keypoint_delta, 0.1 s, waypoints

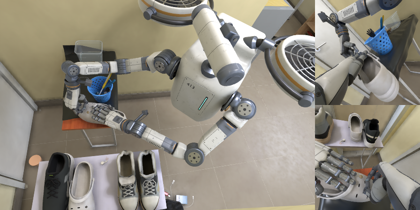R -259 849 457, 33 94 11, -43 25 -87, 0, tips 18 40 106, 19 53 106, 7 45 64, -10 43 56, -22 42 52. L -132 897 417, -38 91 17, 78 41 -48, 32, tips 55 -104 74, 27 -144 96, 4 -158 96, -18 -145 97, -40 -124 84. Camera 931, 11 85 51, 99 -13 0

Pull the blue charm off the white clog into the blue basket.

R498499500502500500502500500t501507496i501494497m500500500r500500500l500500500 L497517500509498496529518482t500500500i500501501m500530526r501501502l500499499
